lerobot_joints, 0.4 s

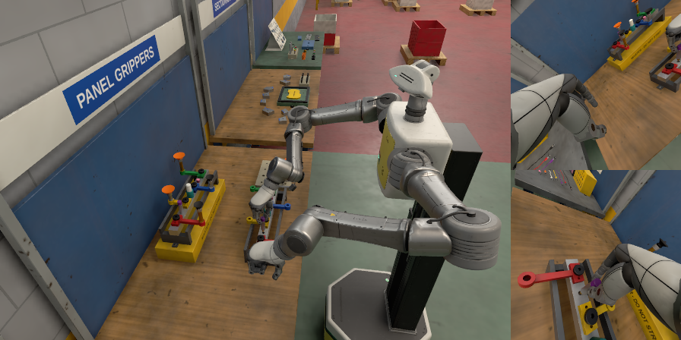R joints 76 22 -86 102 42 -56 62, 583 166 155, 0 1 -100, 68 73 0, 4, tips 16 36 134, 17 63 136, 7 49 68, -11 46 60. L joints 94 117 -103 121 94 -41 11, 502 552 333, 0 0 -100, -98 20 0, 26, tips 14 -21 134, 16 -80 136, 7 -47 80, -11 -44 71. Torso joints 844. Base. Camera 379 1150 1134, 18 -79 -58, -98 -18 -5
{"right_j1.pos": 76.1, "right_j2.pos": 22.3, "right_j3.pos": -86.3, "right_j4.pos": 101.5, "right_j5.pos": 42.3, "right_j6.pos": -55.6, "right_j7.pos": 61.9, "right_grip.pos": 4, "right_thumb_x.pos": 16.2, "right_thumb_y.pos": 36.0, "right_thumb_z.pos": 133.9, "right_index_x.pos": 17.4, "right_index_y.pos": 63.1, "right_index_z.pos": 135.8, "right_middle_x.pos": 7.4, "right_middle_y.pos": 48.8, "right_middle_z.pos": 67.8, "right_ring_x.pos": -10.7, "right_ring_y.pos": 46.2, "right_ring_z.pos": 60.0, "left_j1.pos": 94.3, "left_j2.pos": 117.1, "left_j3.pos": -102.6, "left_j4.pos": 121.2, "left_j5.pos": 94.4, "left_j6.pos": -40.6, "left_j7.pos": 11.0, "left_grip.pos": 25, "left_thumb_x.pos": 13.8, "left_thumb_y.pos": -21.2, "left_thumb_z.pos": 133.9, "left_index_x.pos": 16.4, "left_index_y.pos": -80.4, "left_index_z.pos": 135.6, "left_middle_x.pos": 6.8, "left_middle_y.pos": -46.8, "left_middle_z.pos": 79.8, "left_ring_x.pos": -10.9, "left_ring_y.pos": -43.7, "left_ring_z.pos": 71.4, "t1.pos": 844.4, "forward.pos": 0.0, "left.pos": 0.0, "turn_left.pos": 0.0}

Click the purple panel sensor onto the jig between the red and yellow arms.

{"right_j1.pos": 75.0, "right_j2.pos": 22.1, "right_j3.pos": -86.4, "right_j4.pos": 100.6, "right_j5.pos": 41.9, "right_j6.pos": -54.5, "right_j7.pos": 61.6, "right_grip.pos": 0, "right_thumb_x.pos": 19.4, "right_thumb_y.pos": 65.9, "right_thumb_z.pos": 121.4, "right_index_x.pos": 23.2, "right_index_y.pos": 32.3, "right_index_z.pos": 121.1, "right_middle_x.pos": 7.3, "right_middle_y.pos": 48.2, "right_middle_z.pos": 68.1, "right_ring_x.pos": -10.7, "right_ring_y.pos": 46.1, "right_ring_z.pos": 60.3, "left_j1.pos": 94.3, "left_j2.pos": 117.1, "left_j3.pos": -102.6, "left_j4.pos": 121.2, "left_j5.pos": 94.4, "left_j6.pos": -40.6, "left_j7.pos": 11.0, "left_grip.pos": 25, "left_thumb_x.pos": 13.6, "left_thumb_y.pos": -20.8, "left_thumb_z.pos": 134.4, "left_index_x.pos": 15.8, "left_index_y.pos": -80.1, "left_index_z.pos": 135.6, "left_middle_x.pos": 6.8, "left_middle_y.pos": -46.6, "left_middle_z.pos": 79.8, "left_ring_x.pos": -10.9, "left_ring_y.pos": -43.9, "left_ring_z.pos": 71.0, "t1.pos": 844.4, "forward.pos": 0.0, "left.pos": -0.1, "turn_left.pos": 0.0}
